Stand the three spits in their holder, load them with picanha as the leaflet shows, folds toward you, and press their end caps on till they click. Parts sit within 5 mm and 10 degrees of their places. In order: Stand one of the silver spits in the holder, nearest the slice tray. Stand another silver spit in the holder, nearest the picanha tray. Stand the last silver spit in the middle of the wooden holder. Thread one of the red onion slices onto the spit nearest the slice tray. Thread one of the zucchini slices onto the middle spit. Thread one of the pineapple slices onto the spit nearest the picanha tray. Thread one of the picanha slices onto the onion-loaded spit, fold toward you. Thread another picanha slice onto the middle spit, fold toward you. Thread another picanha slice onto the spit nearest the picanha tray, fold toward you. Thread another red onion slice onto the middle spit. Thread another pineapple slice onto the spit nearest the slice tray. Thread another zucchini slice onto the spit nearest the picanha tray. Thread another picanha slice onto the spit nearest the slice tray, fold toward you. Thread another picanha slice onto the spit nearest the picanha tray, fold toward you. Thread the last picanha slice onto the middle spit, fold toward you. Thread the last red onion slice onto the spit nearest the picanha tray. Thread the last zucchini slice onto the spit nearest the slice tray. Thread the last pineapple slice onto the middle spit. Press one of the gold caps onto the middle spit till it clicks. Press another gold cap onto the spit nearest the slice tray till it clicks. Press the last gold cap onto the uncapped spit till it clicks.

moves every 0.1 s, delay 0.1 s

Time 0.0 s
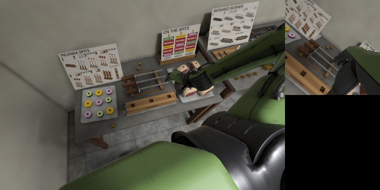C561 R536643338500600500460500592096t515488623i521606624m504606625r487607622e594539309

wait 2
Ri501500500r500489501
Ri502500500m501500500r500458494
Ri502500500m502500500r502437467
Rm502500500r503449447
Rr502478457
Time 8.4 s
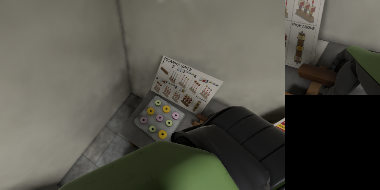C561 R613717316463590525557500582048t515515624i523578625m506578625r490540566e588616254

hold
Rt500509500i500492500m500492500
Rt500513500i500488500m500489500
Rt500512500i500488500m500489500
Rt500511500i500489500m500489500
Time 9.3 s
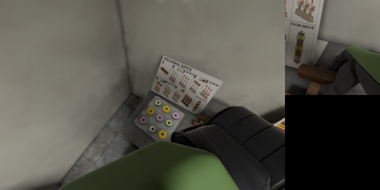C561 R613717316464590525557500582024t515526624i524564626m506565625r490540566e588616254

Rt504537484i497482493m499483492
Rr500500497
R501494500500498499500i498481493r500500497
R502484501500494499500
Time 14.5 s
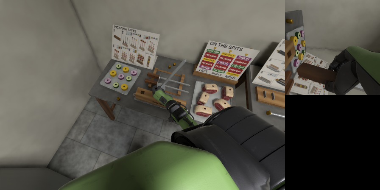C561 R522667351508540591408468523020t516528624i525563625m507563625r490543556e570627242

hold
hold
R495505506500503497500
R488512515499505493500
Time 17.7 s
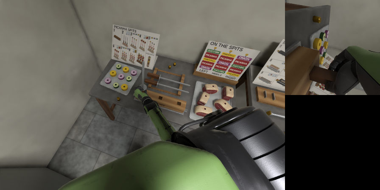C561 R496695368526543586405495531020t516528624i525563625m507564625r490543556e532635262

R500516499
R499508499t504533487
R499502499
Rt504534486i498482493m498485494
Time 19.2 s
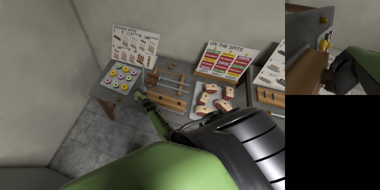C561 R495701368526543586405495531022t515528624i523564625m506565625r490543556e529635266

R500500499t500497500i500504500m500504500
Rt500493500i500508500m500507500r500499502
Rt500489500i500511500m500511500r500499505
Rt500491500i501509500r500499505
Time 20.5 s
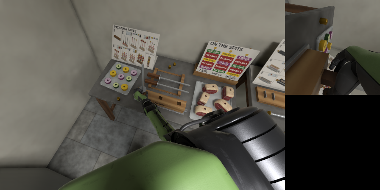C561 R495701368526543586405495531048t515515624i524578625m506578625r490540566e529635266

R495494484500499500500
R494491474500499501500
R496490467500499502500
R508495466497502507500
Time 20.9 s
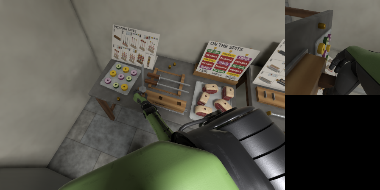C561 R494699361525544586405495530048t515515624i524578625m506578625r490540566e531636258

R528503468492507516500
R543505474487510523500
R548502483485513528500
R549497490484514530500
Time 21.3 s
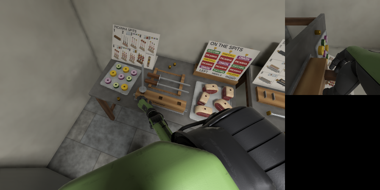C561 R504699347521558579411479540048t515515624i524578625m506578625r490540566e541636244

R547494493483514530500
R545492493482515529500
R545491494481516528500
R544491494481517527500
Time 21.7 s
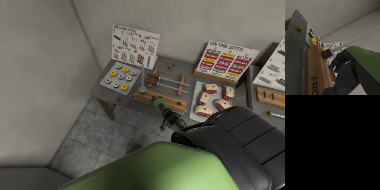C561 R524698342504582557437458565048t515515624i524578625m506578625r490540566e562631241

R544491493480518525500
R543490493480520523500
R542489493480522522500
R537490494482521519500
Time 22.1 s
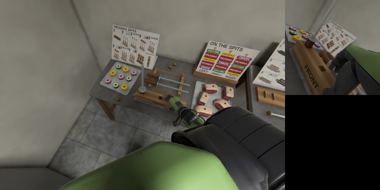C561 R542694337483593532473464589048t515515624i524578625m506578625r490540566e582620243

R530493495486518515500
R519495497491513509500
R508498499496506504500
hold
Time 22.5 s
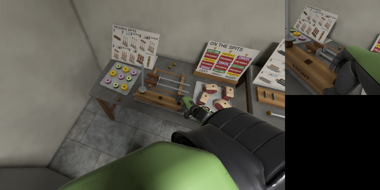C561 R555690334468593519504482598048t515515624i524578625m506578625r490540566e594609245

hold
hold
R500500500
hold
R501500500
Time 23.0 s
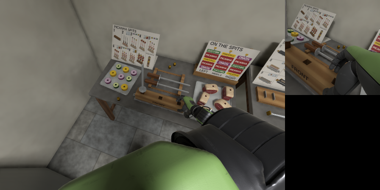C561 R556690334468593518506483598048t515515624i524578625m506578625r490540566e595609246

hold
hold
hold
B503500498
B512500493
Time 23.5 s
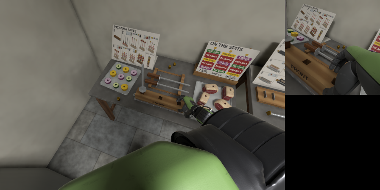C561 R556690334468593518506482598048t515515624i524578625m506578625r490540566e595609246

B524500485
B536499477
R499502503 B546499470
B555498465
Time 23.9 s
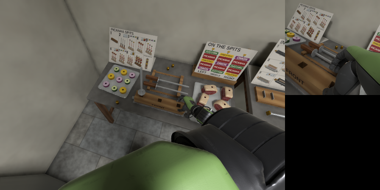C560 R556690335468593519506482598048t515515624i524578625m506578625r490540566e595609247

B560498462
B563498460
R500500500 B563498460
B561498460
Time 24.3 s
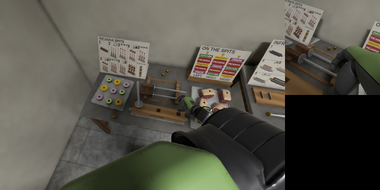C561 R556690334468593518506482598048t515515624i524578625m506578625r490540566e595609246

B556498464
B549498469
B539499476
B527499484
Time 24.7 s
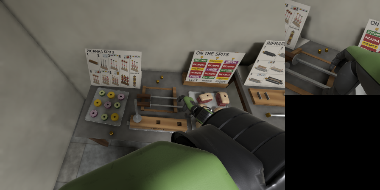C561 R556690334468593518506483598048t515515624i524578625m506578625r490540566e595609245

B515499491
R500499498 B505500500
B500500513
B499500527
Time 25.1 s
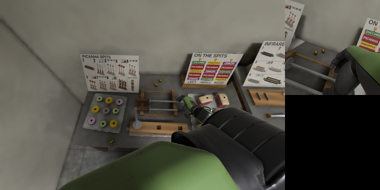C561 R556690334468593518506483598048t515515624i524578625m506578625r490540566e595609245

B499500541
R498500502 B500500554
B500500563
B500500569
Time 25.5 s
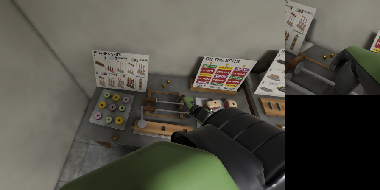C561 R556690334468593518506482598048t515515624i524578625m506578625r490540566e595609246

R499499499 B500500572
B501500571
B500500567
B500500560
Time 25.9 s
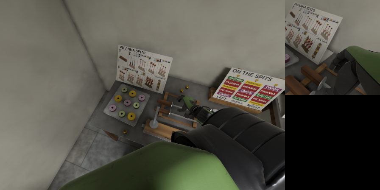C561 R556690334468593518506482598048t515515624i524578625m506578625r490540566e595609246

R500500500 B500500550
B500500537
B500499523
R501500500
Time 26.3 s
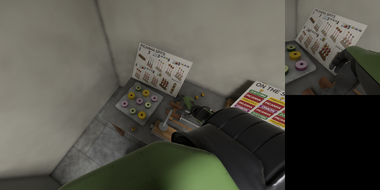C561 R556690334468593518506483598048t515515624i524578625m506578625r490540566e595609245

R502500499
R501500499
R500500500
hold
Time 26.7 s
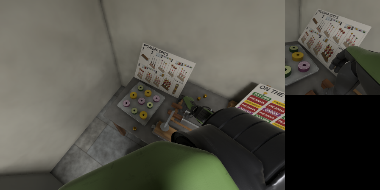C561 R556690334468593518506483598048t515515624i524578625m506578625r490540566e595609246

hold
R501501501500501500500 B500500500
R507506503498506502500
R515513506496512505500
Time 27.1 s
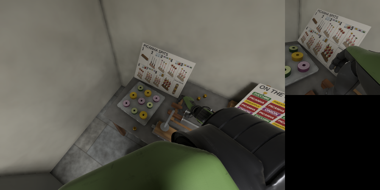C561 R556690334468593518506483598048t515515624i524578625m506578625r490540566e595609246

R523521509494520507500
R528525510492525508500
R525522509493523508500
R519517506495518506500
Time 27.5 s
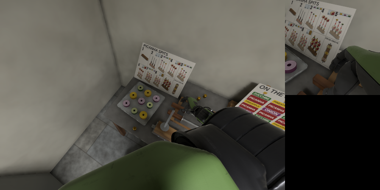C561 R565698338464591519534493594048t515515624i524578625m506578625r490540566e591613248

R510509503497510503500
R503503502
hold
R500500501500500500500
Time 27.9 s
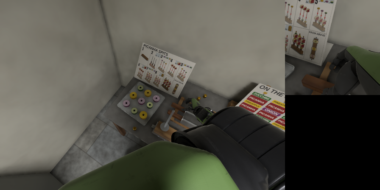C561 R570703339462590522550500587048t515515624i524578625m506578625r490540566e588616250

hold
R500501500
R500511499
R500521498
R499524497500501500500
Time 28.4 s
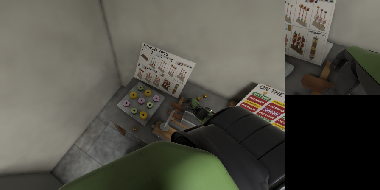C561 R570705339462590522550500587048t515515624i524578625m506578625r490540566e587617251

R499521498
R499517499
R500514500
R500508500
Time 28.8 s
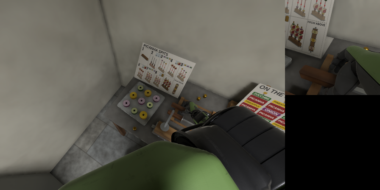C561 R570714338462590522550500586048t515515624i524578625m506578625r490540566e580622253

R500503500
hold
hold
Rt500505500i500496500m500496500
Rt500512500i500488500m500488500
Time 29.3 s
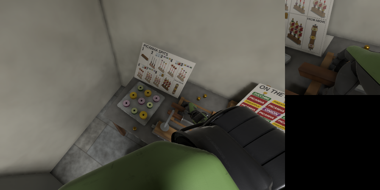C561 R570717338462590522550500586048t515515624i524578625m506578625r490540566e578623254

Rt500512500i500488500
Rt500511500i500488500m500488500
Rt500509500i500495500m500495500
Rt499498500i500499500
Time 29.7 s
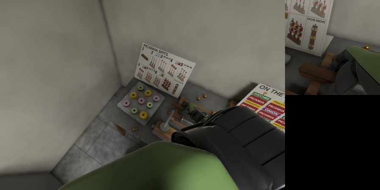C561 R570717338462590522550500586024t516527624i524566626m506566625r490540566e578623254

Rt501512496i499493498m500495497r500500499
Rt502526490i498486495m500488494r500500497
R499499500t504537484i497481493m499483492
R500490500t504535485r500500497
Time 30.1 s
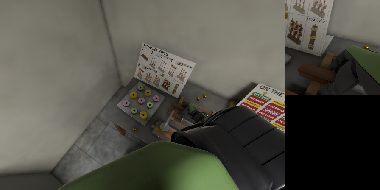C561 R570717338462590522550500586021t515528624i524564625m506564625r490541564e578623254

R500480501500499500500t504536484i497480492m499482492r500500497
R499473501500497499500
R498470503501494497500i497480493r500500497
R495470507504487493500
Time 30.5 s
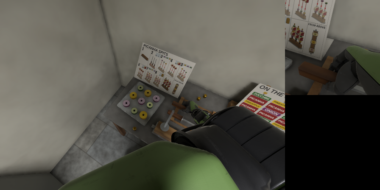C561 R570710339462590522549499587020t515529624i524564625m505564625r490541561e583620251

R492470512506481488500t505535485i498481493m500483492r500501497
R488468515509475484500t504534485
R485465516511470481500t504533486i498482493m500484493r500501498
R483464515513469479500t504532487i497483494m500485493r500501499
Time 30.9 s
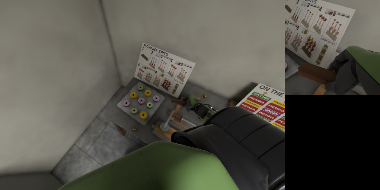C561 R567697343472594521523485596020t515529624i524563625m505564625r490541557e591613251

R482464513514470479500t504531487r500501499
R481464511515470479500t504530488i498484494r500501499
R480465509515472479500
R482471506513477483500m500486493
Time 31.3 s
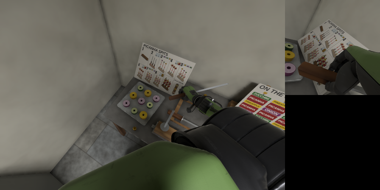C561 R560681350490594532470466589020t516529624i524563625m506564625r490543556e597607255

R486478503510483487500t503529489m500486494
R492488501506490493500
hold
Ri497485495
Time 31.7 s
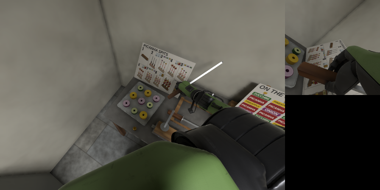C561 R555672352498589545441463572020t516528624i524563625m507564625r490543556e601602257

hold
R500499500
B495500498
B485500496
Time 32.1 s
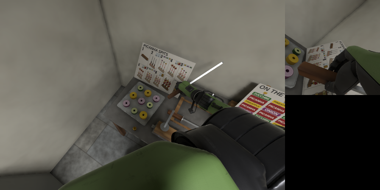C561 R555672352498589545441463572020t516528624i524563625m507563625r490543556e600602257

B474500492
B464500488
B455501484
B448501482
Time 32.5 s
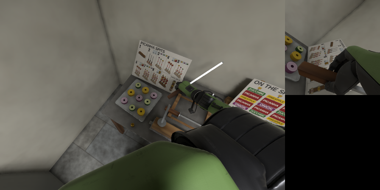C561 R555672351498590544441463572020t516528624i524563625m507563625r490543556e601602256

B442501483
R499499500 B437501483
B435501481
B433502480
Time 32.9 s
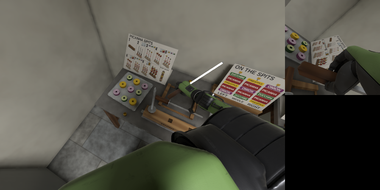C561 R555672352498590545441463572020t516528624i524563625m507563625r490543556e601602256

B434502480
B436501482
Rt502528489i498485495m498487494 B440501485
B446501484
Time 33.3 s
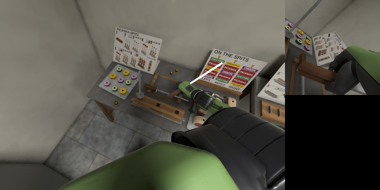C561 R554672352498589545442463572020t516528624i524563625m507563625r490543556e600602258

B453501486
B461501489
Rt503529489 B470501492
B481500495
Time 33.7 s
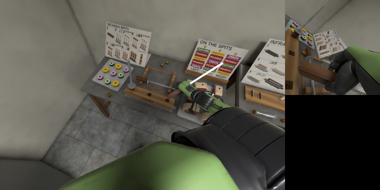C561 R554672352498589545442462572020t516528624i524563626m505563625r490543556e600602258

B491500499
B498500493
B501500482
B501500475
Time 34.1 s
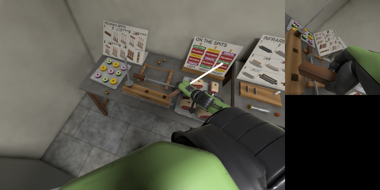C561 R555672352498589545442463572020t516528624i525564626m505563625r490543556e600602257

B500500480
hold
hold
R498499501500500499500
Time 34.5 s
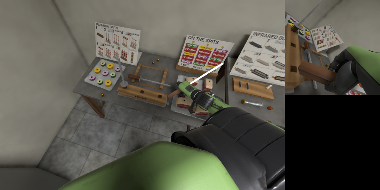C561 R554672352498589545442463572020t516528624i524564626m505563625r490543556e600602258

hold
hold
hold
hold
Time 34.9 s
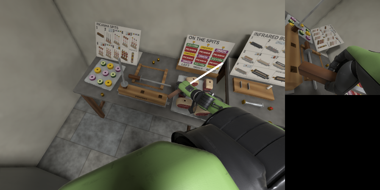C561 R555672352499589545441463572020t516528624i525564626m505563625r490543556e601602257

Rt501529489
hold
hold
R496503500504497495500
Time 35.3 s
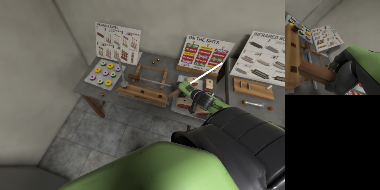C561 R555672352499589545441463572020t516528624i524563626m505563625r490543556e601602257

R492507501509493489500
R485511503513490482500
R479513504517488477500
R473512505518487475500
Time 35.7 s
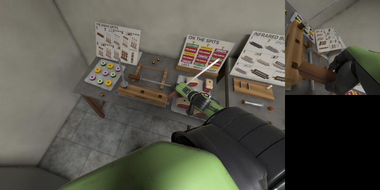C561 R552675353507583555430465562020t516528624i524563626m505563625r490543556e595609254

R469510506519487474500
R466508506519488474500
R464505506518489474500
R467502505515491477500
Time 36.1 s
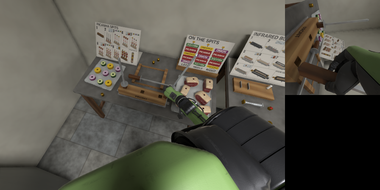C561 R539679357522559578410482539020t516528624i525563626m505563625r490543556e578623250

R473500503511493483500
R485499500506496491500
hold
R501499498i497484494
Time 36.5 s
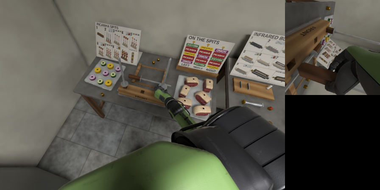C561 R528679359526538589404500528020t516528624i525564626m505564625r490543556e565630248

R501499499500500500500
hold
R499500499
R499504500498501500500
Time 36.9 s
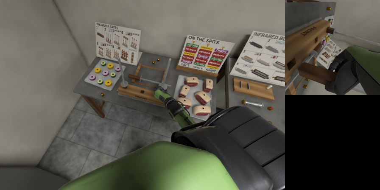C561 R528679359526538589404500527020t516528624i524563625m505563625r490543556e565630248

R499509500496503501500
R499510500496502501500
R499509500498501500500
R500508500
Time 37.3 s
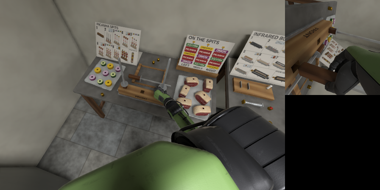C561 R528682359528542587405501530020t516528624i524563625m505563625r490543556e563631249

R500507499
R500507499500500500500
R499507500
R499504500
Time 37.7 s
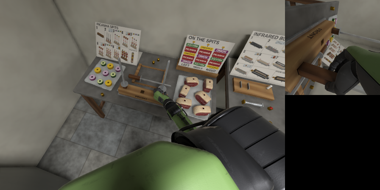C561 R528686359528542586405501531020t516528624i524563625m505563625r490543556e561631250

R500501500500500500500
hold
hold
R500508499
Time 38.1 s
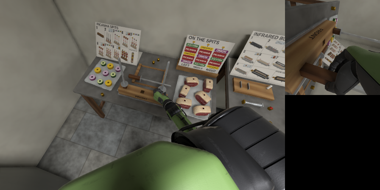C561 R528687359528542586405501531020t516528624i524563625m505563625r490543556e561632250

R499518500500501500500
R499523500
R499523500500501500500t502530488i497483494m500486494
R500520500
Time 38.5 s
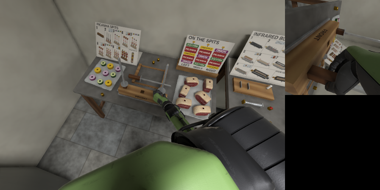C561 R528694359529542586405501532020t515528624i524563625m505563625r490543556e557633252

R500517499499501500500
R499510499
hold
hold
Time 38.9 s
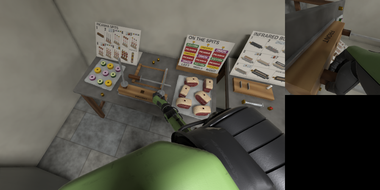C561 R528701359530542585406501533020t515528624i524563625m506563625r490543556e553634255

hold
Rt501516495i499492497m500493497
Rt500499500i500499500m500499500
Rt500499500i500502500m500501500
Rt500498500i500503500m500503500
Rt500498500i500504500m500504500
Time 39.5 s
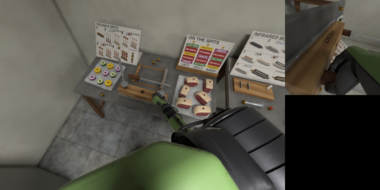C561 R528701359530542585406501533024t515526625i524564626m506564625r490543556e553634255

Rt500494500i500507500m500508500r500499502
Rt500489500i500512500m500512500r500499505
Rt500491500r500499505
Rt500495500r500499506
